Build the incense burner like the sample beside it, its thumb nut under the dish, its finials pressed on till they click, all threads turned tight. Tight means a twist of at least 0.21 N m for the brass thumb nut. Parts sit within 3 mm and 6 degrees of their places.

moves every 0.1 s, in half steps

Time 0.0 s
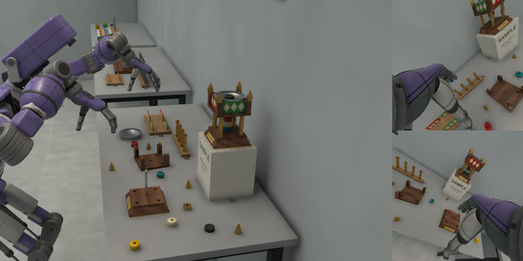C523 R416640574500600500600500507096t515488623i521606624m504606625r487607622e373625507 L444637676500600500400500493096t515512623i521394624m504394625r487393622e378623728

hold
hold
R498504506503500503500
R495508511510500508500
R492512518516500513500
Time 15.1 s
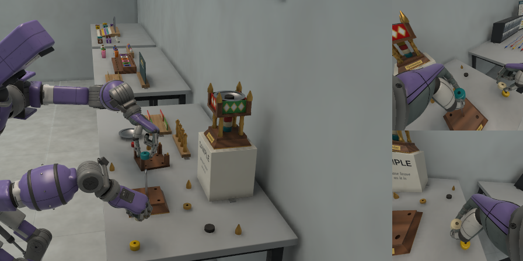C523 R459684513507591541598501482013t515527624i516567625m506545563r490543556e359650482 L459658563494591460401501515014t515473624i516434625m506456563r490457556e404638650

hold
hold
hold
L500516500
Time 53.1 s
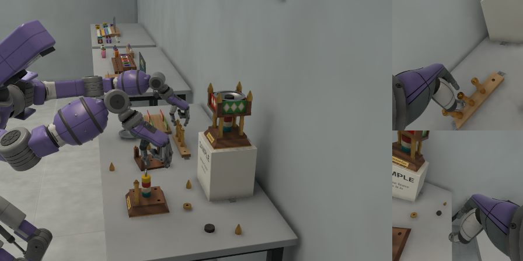C523 R472645522502600501599498485026t515519625i515576626m506544575r490541565e382626503 L483682689500600500400500502018t515476624i515431626m506456574r490459566e385641692

L500512500
L500504500
hold
hold
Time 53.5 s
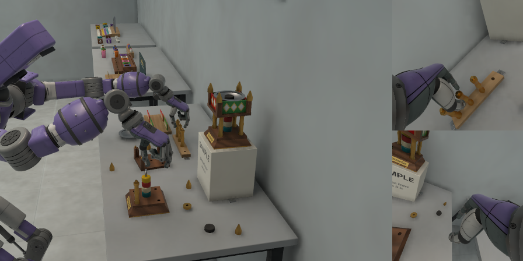C523 R472645522502600501599498485026t515519625i515576626m506544575r490541565e382626503 L483684689500600500400500502018t515476624i515431626m506456574r490459566e385642692

R500484500 L500500500500502500500t500497500i500503500
R500470500 Lt500495500i500506500
R500464500 Lt500495500
R500468500 Lt500496500i500506500
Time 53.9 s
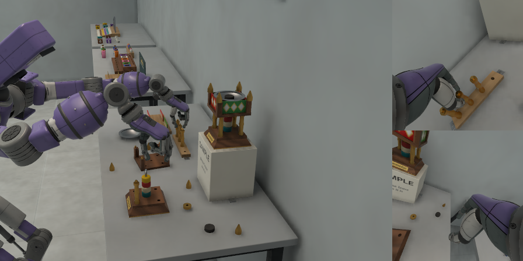C523 R472639522502600501599498485026t515519625i515576626m506544575r490541565e382623504 L483684689500600500400500503010t515471624i516436626m506456574r490459566e385642692

R500482500 Lt500496500i500506500
Lt500496500i500506500
Lt500497499i500505498
L500498500t501489497i502511496m500500497r500500498
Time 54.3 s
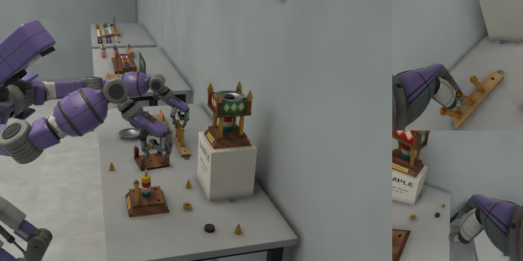C523 R472637522502600501599498485026t515519625i515576626m506544575r490541565e382622505 L483684689500600500400500503008t515470625i515440626m506456574r490459565e385642692

L496486500t502481494i503518493r500500497
L487468495t502480493i503518493m500500497r500500497
L474452474t502479493i504520493m500500497r500500497
L463442448m500500497r500500497
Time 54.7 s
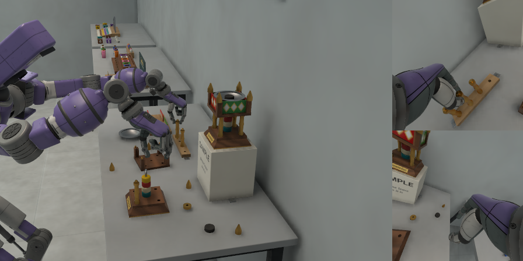C523 R472637522502600501599498485026t515519625i515576626m506544575r490541565e382622505 L479676686500600500400500503006t515468624i518440626m506456570r490459561e383640695

L466440427500502500500i503520492m500500497
L474444413m500500497r500499497e499480502
L481450405499502502500e511480489
L483456402499504502500t505480493m500500497r500499497e519482482
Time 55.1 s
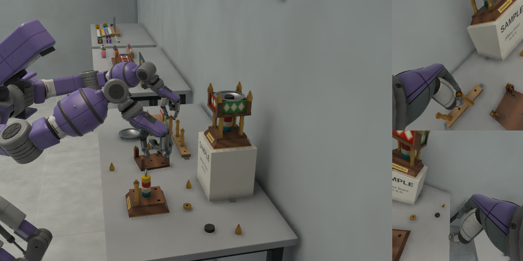C523 R472637522502600501599498485026t515519625i515576626m506544575r490541565e382622505 L474665666500600500400500504006t514469624i517440626m506456567r490458558e382636696

L485460401e523484475
L490460400500504500500m500500497r500499498e532484466
L492462395e535484458
L492466395500504500500e534480456
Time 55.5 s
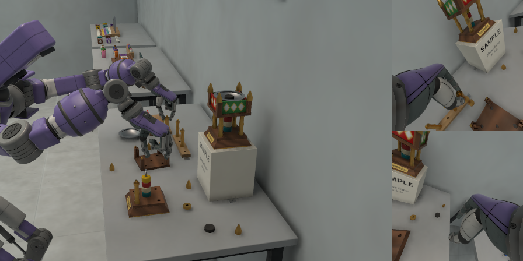C523 R472637522502600501599498485026t515519625i515576626m506544575r490541565e382622505 L471656644500600501400500507006t516469624i517440626m506456563r490457556e388633689

L494468396e538480446
L495472398499502502500
L497474394497504501500
L497476394498504499500
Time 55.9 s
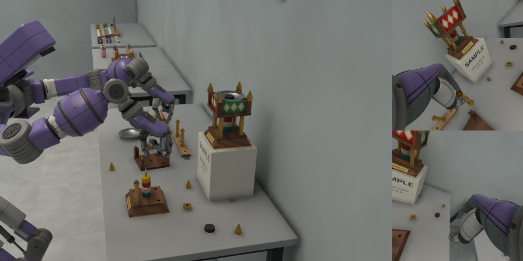C523 R472637522502600501599498485026t515519625i515576626m506544575r490541565e382622505 L470650621500600500400500509006t516469624i517440626m506456563r490457556e396629677

L497480393
L498484391500502500500e525480424
L499490393500504500500e523478421
L499494393501504498500e517486418
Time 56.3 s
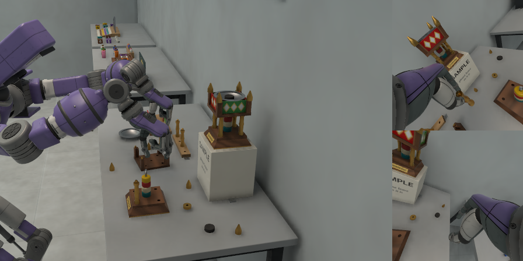C523 R472637522502600501599498485026t515519625i515576626m506544575r490541565e382621505 L470647600500600500401500511006t516469624i517440626m506456563r490457556e402625659

L499502393501504498500e515490413
L499506393e509490412
L499520393500502500500
L501526399498504499500
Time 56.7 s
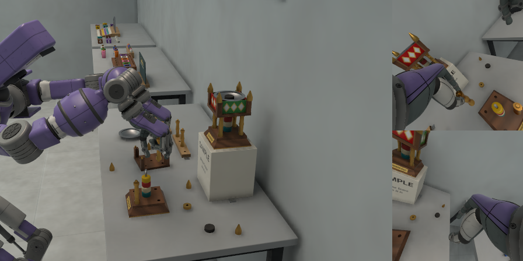C523 R472637522502600501599498485026t515519625i515576626m506544575r490541565e382622505 L469650574500600500401500513006t516469624i517440626m506456563r490457556e404623639

L501548405
L503562416
L502574438501502498500e493522449
L501578461e496514474
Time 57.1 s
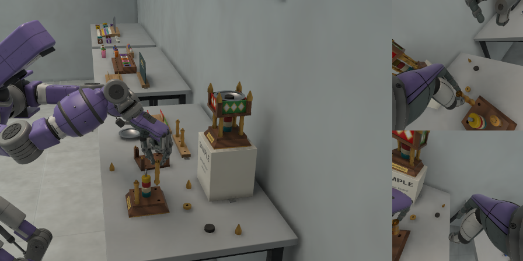C523 R472637522502600501599498485026t515519625i515576626m506544575r490541565e382622505 L470665558500600501401500515006t516469624i517440626m506456563r490457556e402628623

L501562483e499508493
L500544494e500510500
L501524498
hold
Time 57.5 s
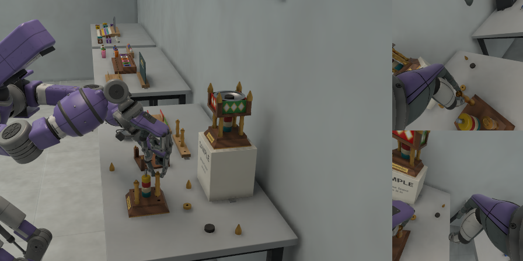C523 R472637522502600501599498485026t515519625i515576626m506544575r490541565e382621505 L470673556500600501401500515006t516469624i517440626m506456563r490457556e402630622

hold
hold
L500502500
L500506500
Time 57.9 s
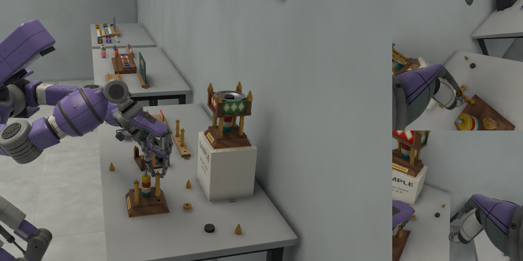C523 R472637522502600501599498485026t515519625i515576626m506544575r490541565e382621505 L470673556501600500401500515006t516469624i517440626m506456563r490457556e402630622

L502510501
L502510501
L502510501
L500510500
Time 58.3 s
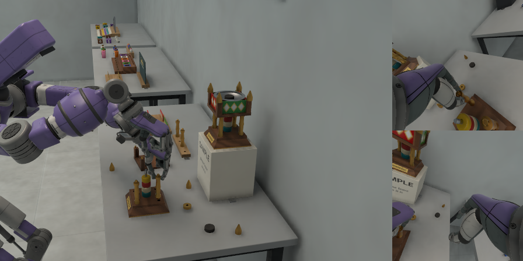C523 R472637522502600501599498485026t515519625i515576626m506544575r490541565e382621505 L470675556501600500401500515006t516469624i517440626m506456563r490457556e402631622

L500508500
L500508500
L500510500
L500510500
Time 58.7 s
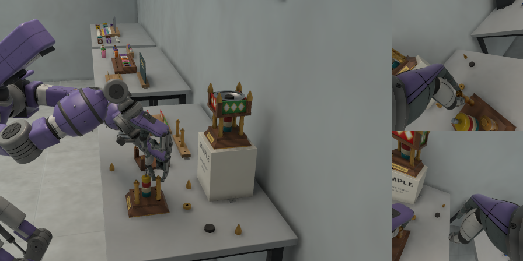C523 R472637522502600501599498485026t515519625i515576626m506544575r490541565e382621505 L470677556501600500401501515006t516468624i517440626m506456563r490457556e402632622

L500500500
Lt504480493m500499499
L500500500
hold
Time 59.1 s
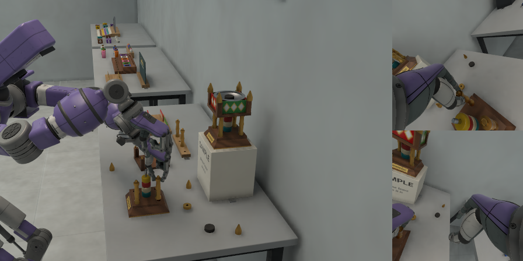C523 R472637522502600501599498485026t515519625i515576626m506544575r490541565e382621505 L470677556501600500401500515006t517468624i517440626m506455562r490457556e402632622

hold
hold
hold
L501504503
L501510503
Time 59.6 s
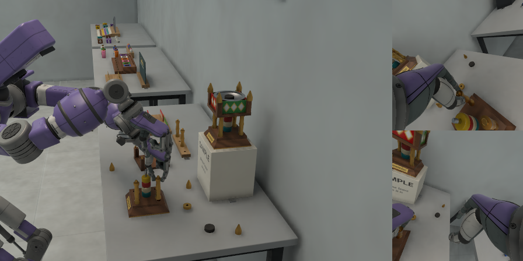C523 R472637522502600501599498485026t515519625i515576626m506544575r490541565e382621505 L470677556501600500401501515006t518468624i517440626m506455562r490457556e402632622

L502514501
L500500500
hold
Lt501481493
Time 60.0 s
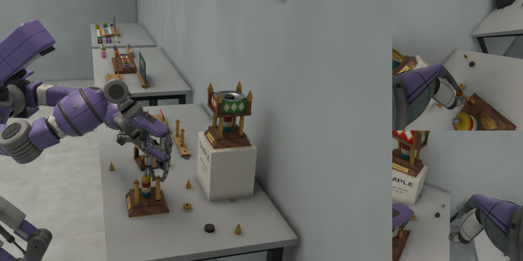C523 R472637522502600501599498485026t515519625i515576626m506544575r490541565e382621505 L470677556501600500401500515006t518468624i517440626m506455562r490457556e402633622

L500500500
hold
hold
L501494498
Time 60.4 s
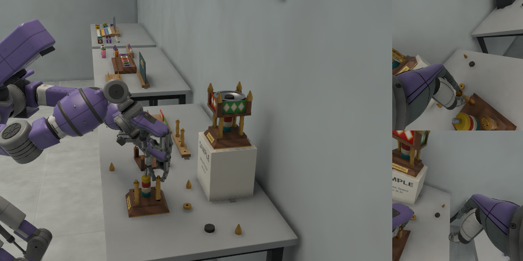C523 R472637522502600501599498485026t515519625i515576626m506544575r490541565e382621505 L470677556501600500401500515006t517468624i517440626m506455562r490457556e402633622

L499488497
L499488497
hold
hold
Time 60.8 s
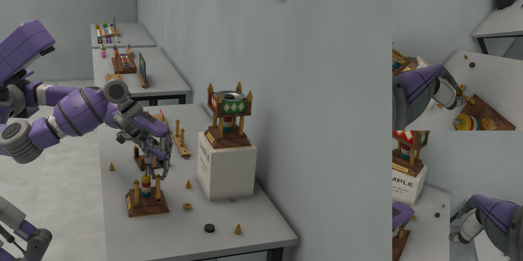C523 R472637522502600501599498485026t515519625i515576626m506544575r490541565e382621505 L470675556500600500401500515006t517468624i517440626m506455562r490457556e402632622

hold
L500500500
hold
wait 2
L500502500502500496500
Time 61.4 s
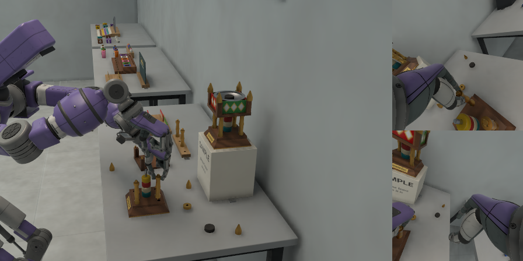C523 R472637522502600501599498485026t515519625i515576626m506544575r490541565e382621505 L470675556501600500401501515006t517468624i517440626m506455562r490457556e402632622

L499502502501500492500
L497504501500500494500
L499504502
L500508500t500480494
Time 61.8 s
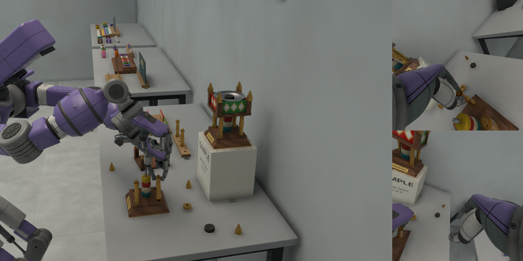C523 R472637522502600501599498485026t515519625i515576626m506544575r490541565e382621505 L470676556504600501401504515006t517468624i517440626m506455562r490457556e403632624

L500510500
L498510499
L498510499
L500508500
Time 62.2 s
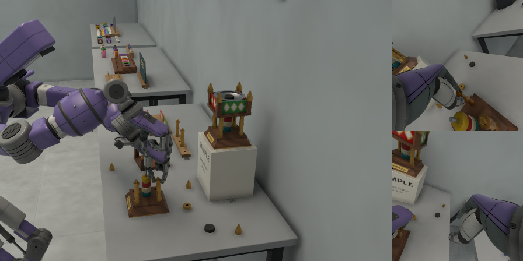C523 R472637522502600501599498485026t515519625i515576626m506544575r490541565e382621505 L470679556504600501401504515006t516469624i517440626m506455562r490457556e403634624

L500504500
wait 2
Lt502484495i502516494
Lt501494498i501506498
Lt500501500i500499500
Lt500501500i500499500
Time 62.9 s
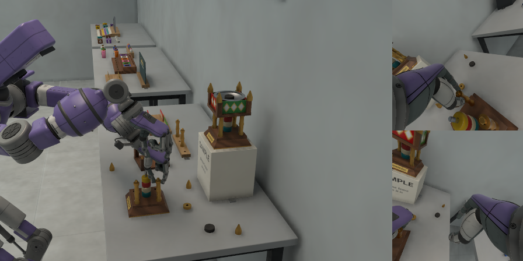C523 R472637522502600501599498485026t515519625i515576626m506544575r490541565e382621505 L470679556504600501401504515009t516470625i517438626m506455562r490457556e403634624

Lt500502500i500499500
L502496501t500502500i500498500
L502484510t500505500i499495500m500500501r500500501
L503474523t500505500i499493500m500501505r500501505
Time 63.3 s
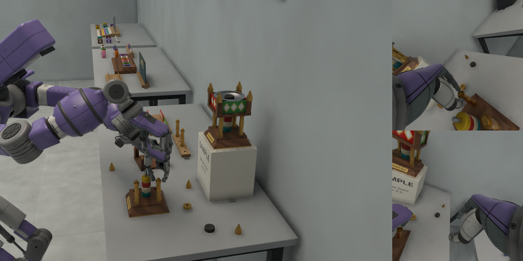C523 R472637522502600501599498485026t515519625i515576626m506544575r490541565e382621505 L470678557504600501401504515013t515473625i517436626m506455563r490457556e403633624

L506472552m500502507r500503506
L512474581t500501500m500502508r500502507e508486579
L515480599i499500500m500500506r500501505e507488592
L513486603499500502500m500499504e501494591
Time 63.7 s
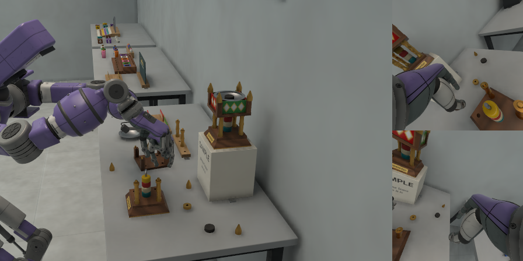C523 R472637522502600501599498485026t515519625i515576626m506544575r490541565e382621505 L473672573505600501401505515017t515476625i516430626m506457572r490460564e405631640

L514492606m500500502r500500502e495500589
L516492607m500500502e491500583
L513500608501500503500e486504579
L515498608e481502577
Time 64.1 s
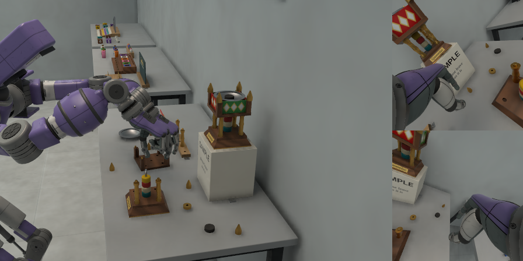C523 R472637522502600501599498485026t515519625i515576626m506544575r490541565e382621505 L476671596504600501401504515017t515476625i515431626m507457574r490460566e403631659

L516498607499500502500
L515500604
L514504606501500503500
L513504608
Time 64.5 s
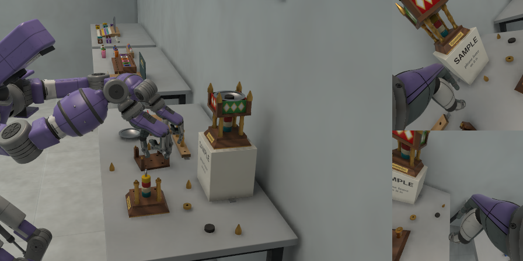C523 R472637522502600501599498485026t515519625i515576626m506544575r490541565e382621505 L479671622502600501401502515017t515476625i515431626m507457574r490460566e398632673

L514504606e475502550
L515504604499500502500e475498544
L515504604e481500535
L516506607e477504534
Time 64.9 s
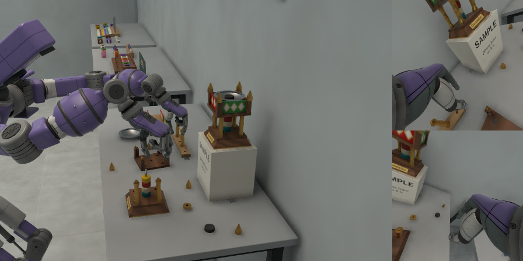C523 R472637522502600501599498485026t515519625i515576626m506544575r490541565e382621505 L483672646501600500401501516017t515476625i515431626m507457574r490460566e393633683

L514506606
L513506608499498502500
L513506599
L512508590
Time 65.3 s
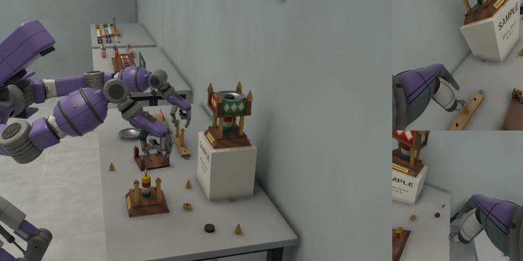C523 R472637522502600501599498485026t515519625i515576626m506544575r490541565e382622505 L486673668500600500401500515017t515476625i515431626m507457574r490460566e390634687

L510506565502500501500
L506504542
L503502519
L501500507
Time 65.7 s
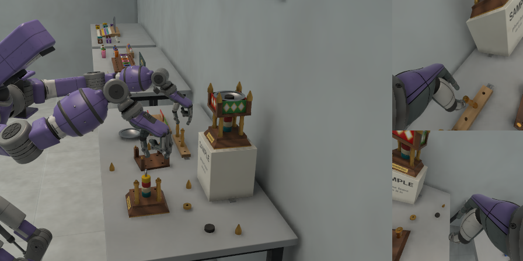C523 R472637522502600501599498485026t515519625i515576626m506544575r490541565e382622505 L487674676500600500401500515017t515476625i515431626m507457574r490460566e390635687

hold
hold
L501510498
L498524499
L498534499
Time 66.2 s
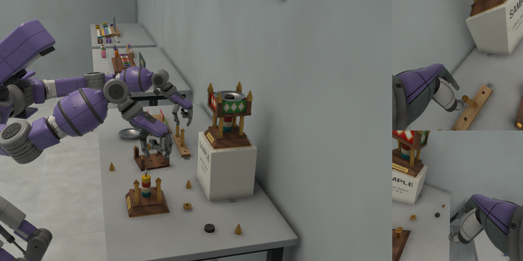C523 R472637522502600501599498485026t515519625i515576626m506544575r490541565e382622505 L487676676500600500401500515017t515476625i515431626m507457574r490460566e390636687

L500538500
L501534498
L500524500
L500514500
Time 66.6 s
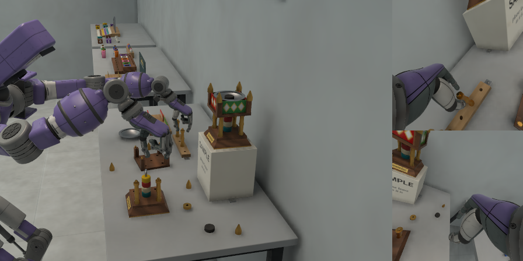C523 R472637522502600501599498485026t515519625i515576626m506544575r490541565e382622505 L487683676500600500401500515017t515476625i515431626m507457574r490460566e389639687

hold
hold
Lt500497500i500505500
L500500500500502500500t499494500i500507500
Li500508500
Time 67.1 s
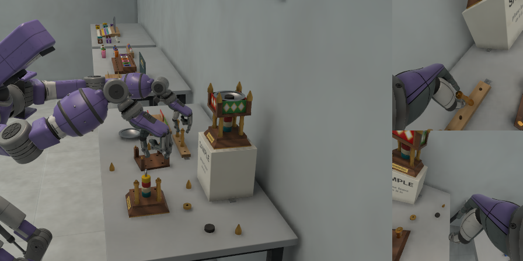C523 R472637522502600501599498485026t515519625i515576626m506544575r490541565e382622505 L487684676500600500401500515013t515473625i515435626m507457574r490460566e389639687

Lt500495500i501508500
L500500500500498500500t500495500i501508500
Lt501495499i501506498m500500499
Lt501487496i502513495m500500497r500499498
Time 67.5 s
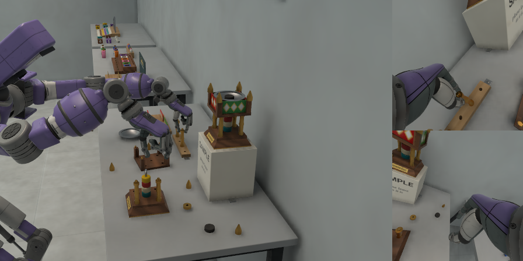C523 R472637522502600501599498485026t515519625i515576626m506544575r490541565e382622505 L487684676500600500401500515008t515471625i516440627m507457574r490460566e389639687

L500498500t502480493i503519492r500500497e497494501
L499482497t502479493i503520492m500500497r500500497e499486502
L497464492t503478492i504521491m500500497r500500497e498480504
L491446475500498500500m500500497r500500497
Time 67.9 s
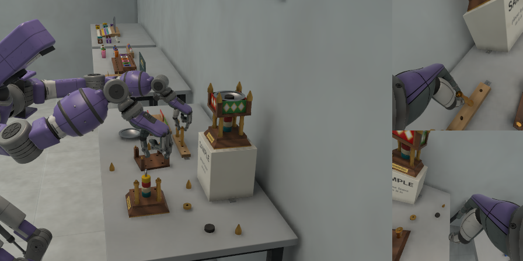C523 R472637522502600501599498485026t515519625i515576626m506544575r490541565e382621505 L487680675500600500401500515006t514469624i516441626m507456570r490460562e389637688

L484430454t503479493m500500497r500500497
L474438433500496500500
L468450415500494500500m500500497r500499497
L465468407500494500500
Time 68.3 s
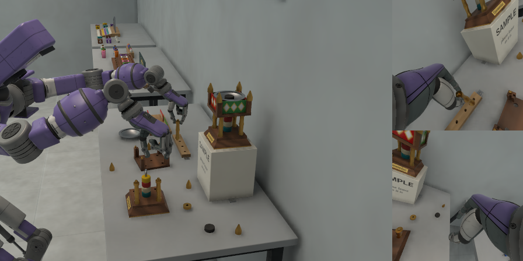C523 R472637522502600501599498485026t515519625i515576626m506544575r490541565e382621505 L481667661501600500401501512006t514469624i517441626m507456567r490459559e388632690

L465478403499492502500t504479493m500500497r500499498e506482492
L465486398499492502500
L466492401500494500500m500499498r500499499
L463498398500494500500
